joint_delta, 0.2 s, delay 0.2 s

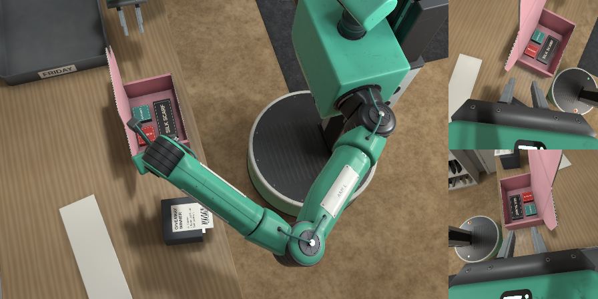R joints 74 39 -35 88 -78 103 -37, 630 -215 235, 4 64 -77, 100 -4 2, 34. L joints 100 43 -73 87 -73 88 -25, 655 186 238, 15 -44 -89, -96 -28 -2, 33. Torso joints 458. Base. Camera 589 653 1310, -10 -37 -92, -97 26 0

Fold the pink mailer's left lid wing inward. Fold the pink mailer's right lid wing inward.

R665448285299479525373500 L500414502316526579277500 B500500500
